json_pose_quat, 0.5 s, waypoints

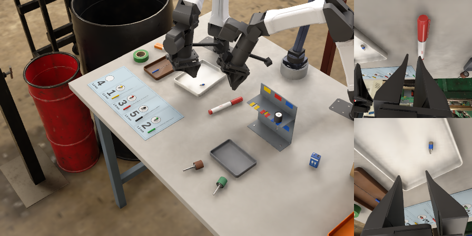R 287 -254 53, 10 -7 -99, 43 90 -2, 40. L 269 -76 70, 45 -21 -87, 54 84 7, 16. Camera 1280 662 1175, -49 -50 -71, -68 74 -5
{"right": {"position": [0.287, -0.254, 0.053], "rotation": [0.057, 0.220, 0.974, -0.024], "gripper": 0.040}, "left": {"position": [0.269, -0.076, 0.070], "rotation": [0.252, 0.280, 0.925, -0.037], "gripper": 0.016}}

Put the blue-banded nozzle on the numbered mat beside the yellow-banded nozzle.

{"right": {"position": [0.275, -0.212, 0.049], "rotation": [0.073, 0.269, 0.960, -0.032]}, "left": {"position": [0.270, -0.033, 0.072], "rotation": [0.251, 0.279, 0.926, -0.038]}}
